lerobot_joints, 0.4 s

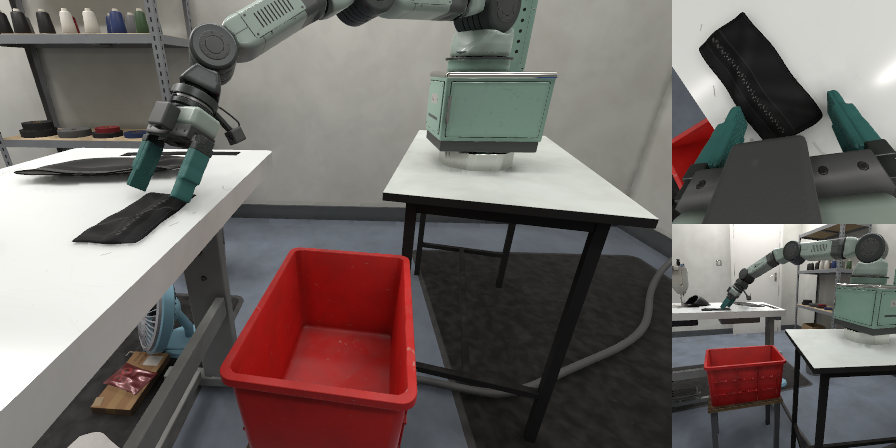R joints 56 84 11 34 14 30 -41, 522 -628 784, 53 -28 -80, -46 -89 0, 94. Camera 1005 -337 944, -91 -5 -40, -6 100 0
{"j1.pos": 56.0, "j2.pos": 84.3, "j3.pos": 10.7, "j4.pos": 33.9, "j5.pos": 14.3, "j6.pos": 30.4, "j7.pos": -40.9, "grip.pos": 100}

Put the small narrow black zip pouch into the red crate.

{"j1.pos": 55.6, "j2.pos": 86.8, "j3.pos": 10.7, "j4.pos": 29.8, "j5.pos": 14.2, "j6.pos": 31.7, "j7.pos": -41.0, "grip.pos": 100}
